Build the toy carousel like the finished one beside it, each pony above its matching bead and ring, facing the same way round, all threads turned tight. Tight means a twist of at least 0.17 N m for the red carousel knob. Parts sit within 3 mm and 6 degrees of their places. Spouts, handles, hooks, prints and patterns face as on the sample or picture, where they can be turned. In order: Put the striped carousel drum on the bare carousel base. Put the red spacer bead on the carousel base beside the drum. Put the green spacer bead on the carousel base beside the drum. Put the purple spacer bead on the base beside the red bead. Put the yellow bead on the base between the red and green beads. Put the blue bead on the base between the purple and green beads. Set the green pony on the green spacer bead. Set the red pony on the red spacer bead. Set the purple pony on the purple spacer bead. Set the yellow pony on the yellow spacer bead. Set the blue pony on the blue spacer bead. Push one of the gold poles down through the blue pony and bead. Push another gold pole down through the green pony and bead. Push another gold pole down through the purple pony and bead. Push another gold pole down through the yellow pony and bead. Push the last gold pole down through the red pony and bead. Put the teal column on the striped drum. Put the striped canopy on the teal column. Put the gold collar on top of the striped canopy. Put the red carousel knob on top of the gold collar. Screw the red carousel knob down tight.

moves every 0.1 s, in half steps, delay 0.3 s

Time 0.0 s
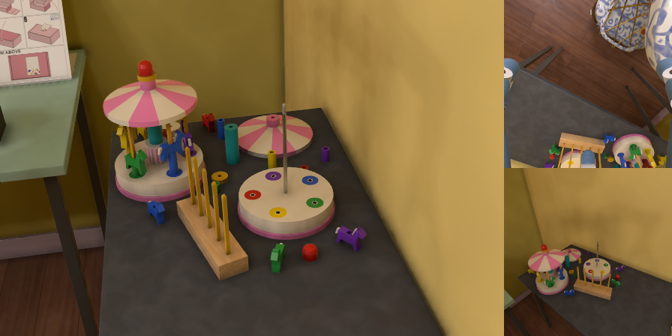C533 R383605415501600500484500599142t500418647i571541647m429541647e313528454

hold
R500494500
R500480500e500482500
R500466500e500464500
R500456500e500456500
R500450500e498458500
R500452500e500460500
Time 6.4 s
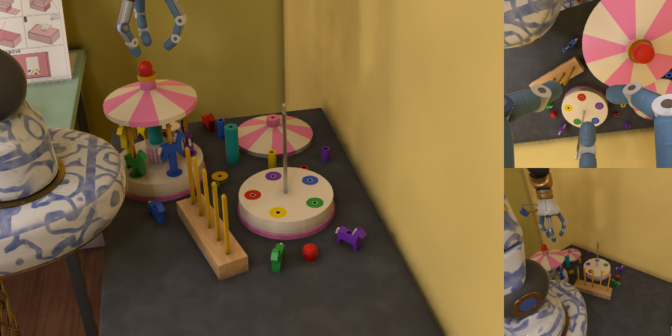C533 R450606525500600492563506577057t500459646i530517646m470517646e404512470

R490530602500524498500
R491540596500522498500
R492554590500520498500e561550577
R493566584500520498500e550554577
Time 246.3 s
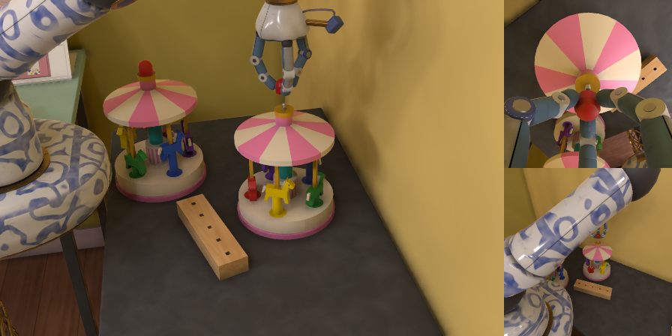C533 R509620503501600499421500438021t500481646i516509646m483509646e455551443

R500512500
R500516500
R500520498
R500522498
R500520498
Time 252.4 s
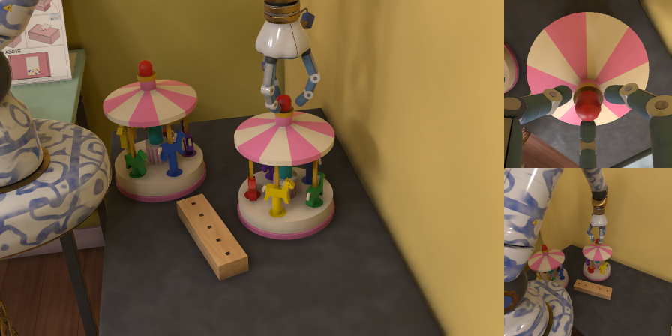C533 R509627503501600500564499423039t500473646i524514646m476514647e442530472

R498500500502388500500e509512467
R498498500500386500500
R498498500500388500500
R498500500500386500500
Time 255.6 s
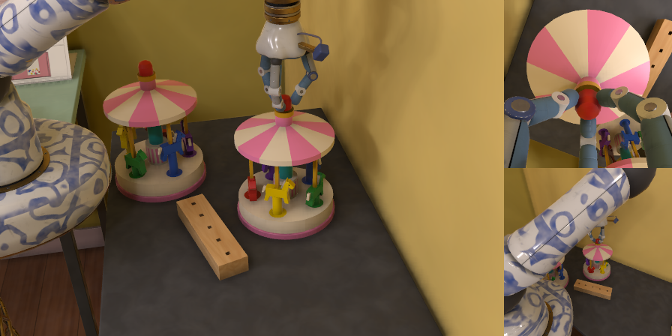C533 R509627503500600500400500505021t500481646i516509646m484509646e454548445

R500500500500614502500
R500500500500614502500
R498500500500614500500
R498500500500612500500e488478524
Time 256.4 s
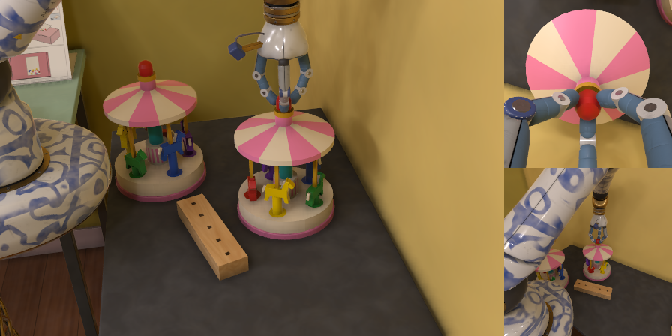C533 R509628503501600500511499599021t500481646i516510646m484509646e449538455

R500500500502612500500e492490523
R500500500502614500500
R498500500500614500500
R498500500500614500500
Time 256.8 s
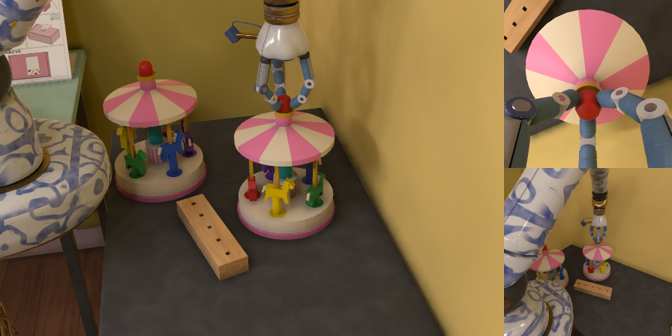C533 R509628503501600500589499546021t500481646i516510646m484509646e445533463

R500502500500614500500
R500502500500614500500e494494523
R500502500500612500500
R500502500500614500500
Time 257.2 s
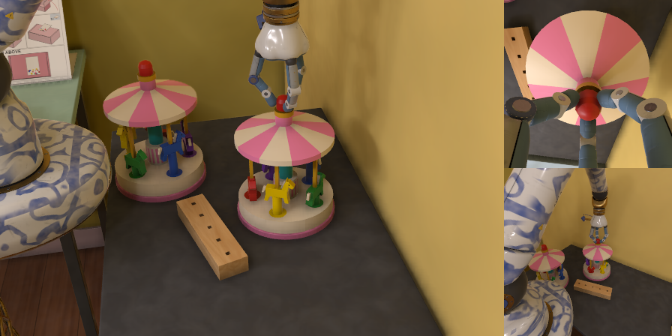C533 R509628503501600500592499460021t500482646i516510646m484509645e443530470

R500502500500612500500
R500502500500612500500t500511495i484491491m514491493
R500502500500614500500e494498521
R500502500500614500500
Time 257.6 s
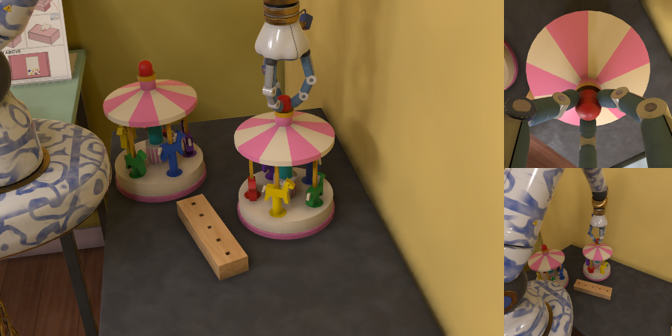C533 R509628503501600500529500404021t500482646i516510646m484509645e441529476

R500502498500614502500
R498502500498612502500
R498502500498604500500
R500502500500566500500
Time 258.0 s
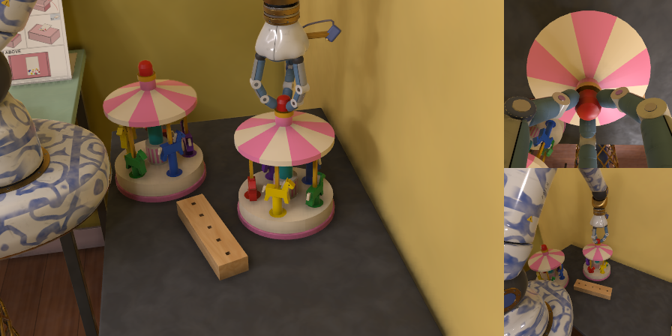C533 R509628503501600501445501417021t500481646i516509646m484509646e440529481

R500502500500522500500
hold
hold
Rt500506498i492496497m507496497
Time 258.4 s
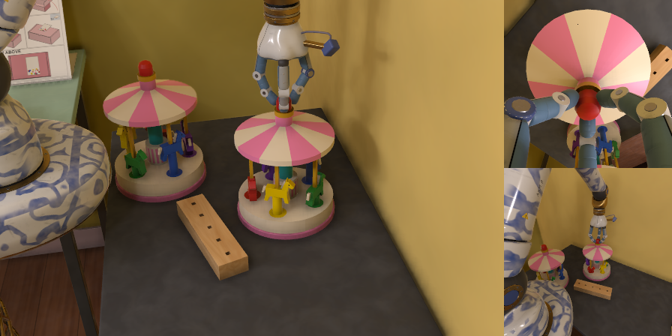C533 R509628503501600501411501454021t500481646i516509646m484508646e439528484

R500500500t500501500i499500500m501500500
R500498500t500499500i501500500m499500500
Rt500498500i501501500m499501500
R498498498t500498499i501501499m498501499
R498496498500492500500t500497499i502501499
R500498500500452500500t500494500i506503500m494504500e505500485
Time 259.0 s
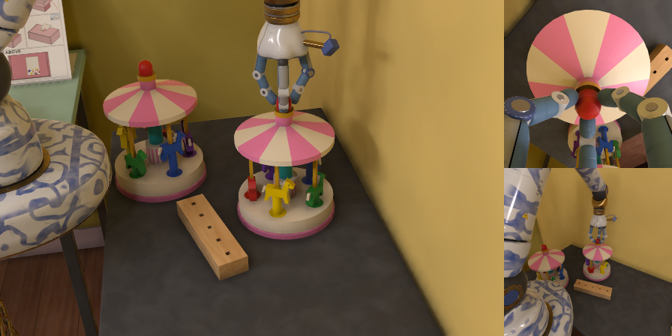C533 R509627503501600500411501454025t500479646i517510647m482509646e439528484

R502500500500408500500t500493501
R500500500500390500500t500496501
R500498500500386500500m498502501
R500498500500386500500i501501500
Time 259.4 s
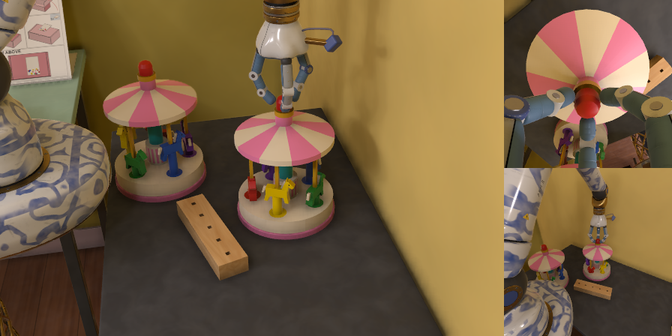C533 R509627503501600500434500425035t500473646i522513646m478512646e439528482

R500500500500388500500
R500502500500386500500e509504469
R500500500500386500500
R500500498502388500500
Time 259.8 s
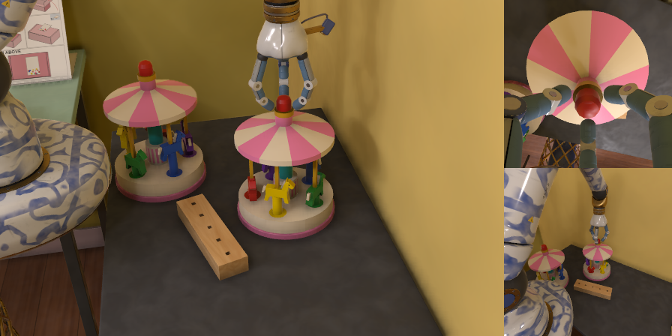C533 R509627503501600500514500401040t500472647i524514646m476514647e440529477

R500500500502386500500
R500500500500386500500
R500500500500388500500e511512471
R500500502500386500500
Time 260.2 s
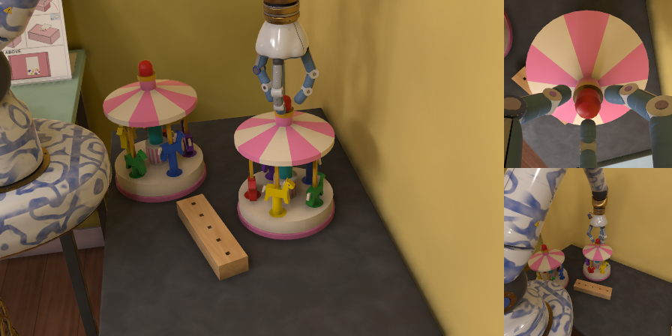C533 R509627503501600501585499448040t500472647i524514646m476514647e442530471

R500500500500386500500
R498500500500386500500
R500500500500386500500e513516468
R500500500500386500500
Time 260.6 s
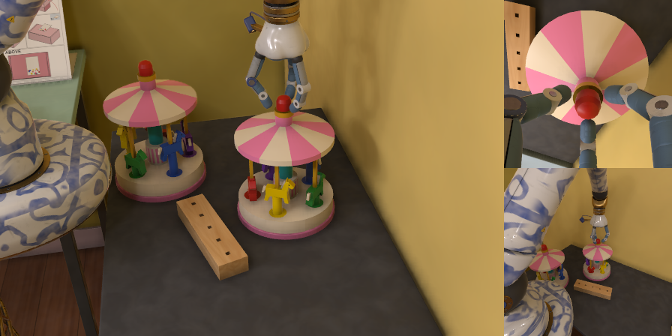C533 R509627503501600500595499532040t500472647i524514646m476514647e444532465

R500500500500388500500
R500500500500386500500
R500500500500388500500e515524468
R500500500500388500500
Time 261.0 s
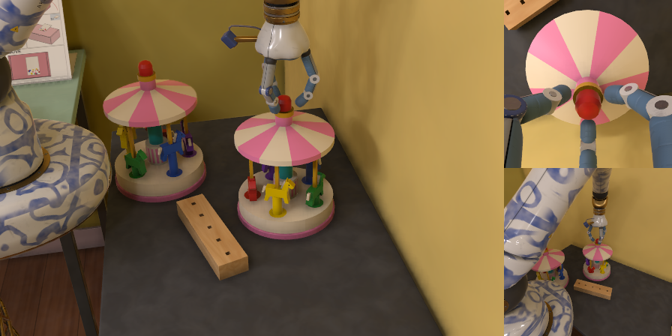C533 R509627503501600501546499589040t500472647i524514646m476514647e446535460

R500502500500386500500
R498502500500388500500
R498500500500386500500e515528472
R500500500500388500500
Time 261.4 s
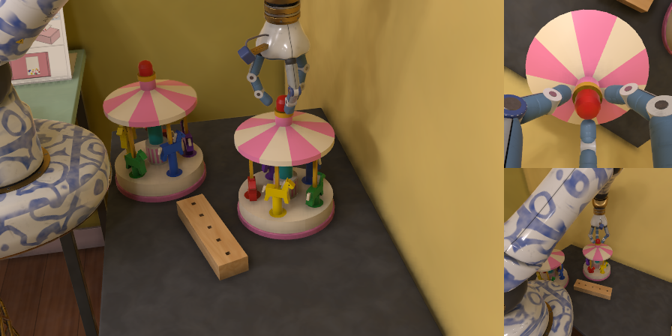C533 R509628503500600500452500588040t500472647i524514646m476514647e450541452

R500500500500388500500
R500500500500388498500
R500500500500386498500t500503500i498499500m503498500e514532476
R500500500500386500500t500505500i496498500m505497500
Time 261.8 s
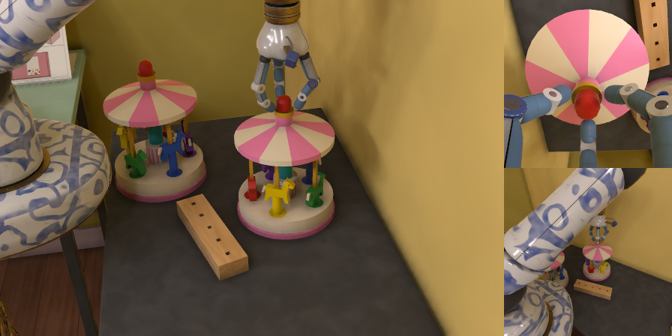C533 R509628503500600500405500530040t500472647i524514646m476514647e453545447

R500500500500394500500t500505500
R500500500500436500500t500505500i496497500m505497500
R500500500500478500500t500505500i496497500m505497500
R500500500t500505500m505497500
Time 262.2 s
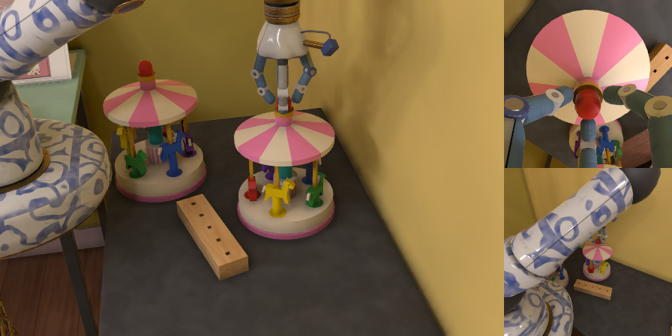C533 R509628503500600500420500439032t500476647i521513646m480512647e456553442

Rt500505500i496498500m505497500
Rt500501500i499500500m502499499
Rt500507497i492495496m509495495
R500500500500508500500t500513493i485491491m516490490
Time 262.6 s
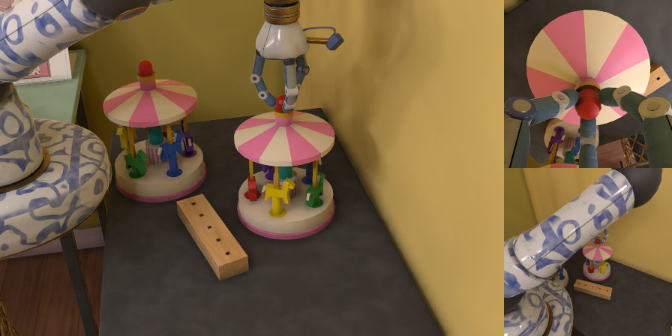C533 R509628503501600500427500432024t500480647i518510647m483510648e456554442

R500500500500548500500t500517491i480488488m521487487
R500500498500590500500i481489489e492480511
R498500498500608500500t500514494i483490491m517488490
R500500498500610500500t500515492i482490489m519487488
R500500500500610500500
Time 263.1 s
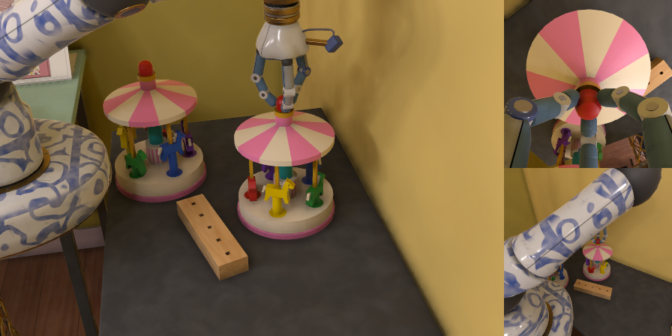C533 R509628503500600500412500453020t500482646i516509646m485510646e455551443

R498500498500612502500e489476520
R498500498500612502500
R498500500500610500500
R498500500500612500500
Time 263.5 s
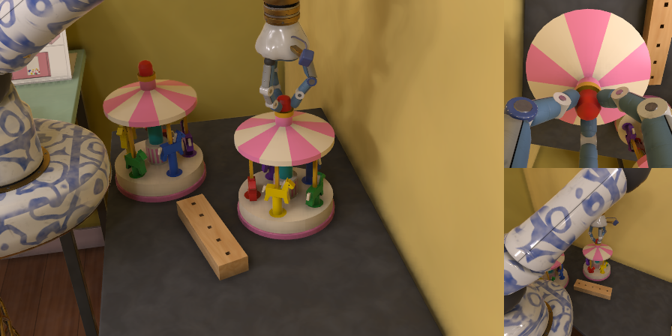C533 R509628503501600500406500535020t500482646i516509645m485509646e453545448

R498502498500612502500e490480525
R498502498500610502500
R498502498500612502500
R498502500500612502500
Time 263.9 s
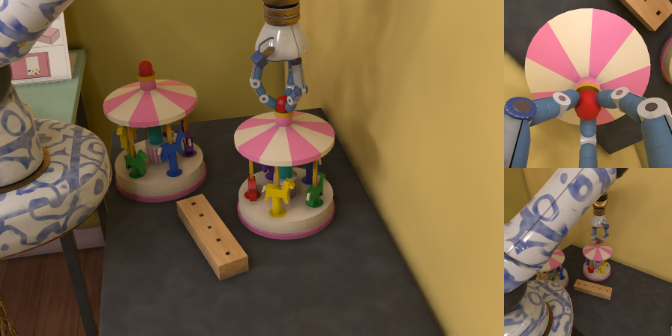C533 R509628503501600501465500594020t500482646i516510645m485509646e450539453

R498502500500612500500e490484527
R496502499500612500500
R498504500500612502500i483489490m518487488
R498504500500610502500
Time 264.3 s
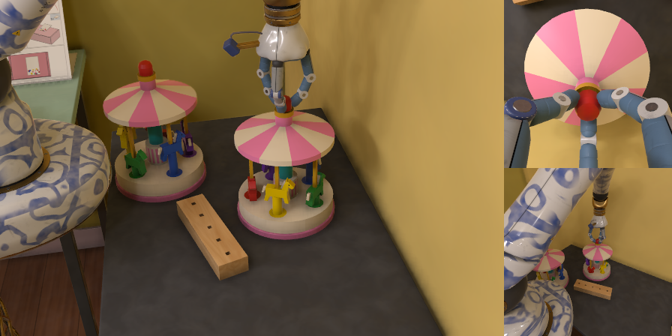C533 R509628503501600501548499588020t500482646i516510645m485510646e447535460

R498504500500610500500
R498504500500612500500e492490525
R498504502500606502500
R498504500500572502500
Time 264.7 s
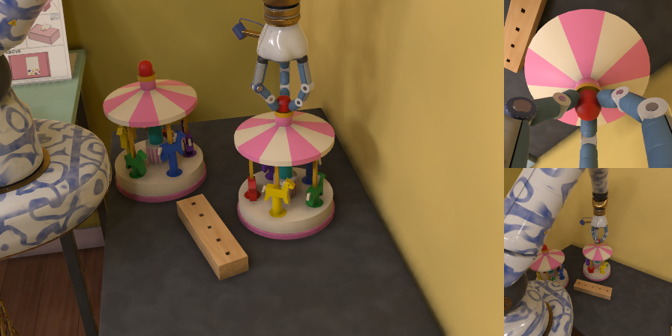C533 R509628503501600501595499531020t500482646i516509645m485510646e445532465

R498504502500534500500
hold
R498504502500502500500m517486489
hold
